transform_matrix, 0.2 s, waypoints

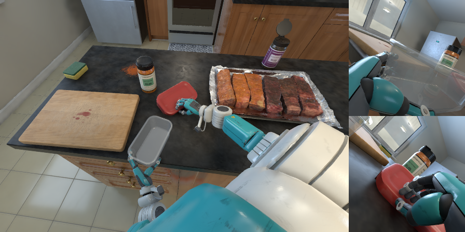R 356 -289 19, 57 28 -77, 77 13 62, 7, tips 11 28 79, 14 44 82, 3 47 82, -8 48 80, -18 49 73. L 276 -97 20, 55 -83 -4, -81 -52 -25, 63, tips 10 4 82, 13 -86 71, 3 -82 76, -8 -79 76, -16 -70 67. Head -38 53. Camera 81 -47 471, 47 -37 -80, -62 -79 0
right matrix: -0.274 0.773 0.572 0.356 0.952 0.134 0.275 -0.289 0.136 0.620 -0.772 0.019; gripper: 0.007; thumb: 0.011 0.028 0.079; index: 0.014 0.044 0.082; middle: 0.003 0.047 0.082; ring: -0.008 0.048 0.080; little: -0.018 0.049 0.073
left matrix: -0.184 -0.814 0.550 0.276 -0.171 -0.525 -0.834 -0.097 0.968 -0.248 -0.042 0.020; gripper: 0.063; thumb: 0.010 0.004 0.082; index: 0.013 -0.086 0.071; middle: 0.003 -0.082 0.076; ring: -0.008 -0.079 0.076; little: -0.016 -0.070 0.067
head: -0.663 0.925

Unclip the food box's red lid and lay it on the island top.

right matrix: -0.275 0.774 0.571 0.356 0.952 0.134 0.277 -0.289 0.138 0.619 -0.773 0.022; gripper: 0.031; thumb: 0.010 0.010 0.082; index: 0.014 0.051 0.082; middle: 0.003 0.053 0.083; ring: -0.008 0.052 0.080; little: -0.018 0.052 0.072
left matrix: -0.184 -0.815 0.549 0.276 -0.168 -0.524 -0.835 -0.097 0.968 -0.246 -0.041 0.021; thumb: 0.008 0.021 0.072; index: 0.013 -0.087 0.070; middle: 0.003 -0.089 0.070; ring: -0.008 -0.088 0.068; little: -0.021 -0.084 0.052
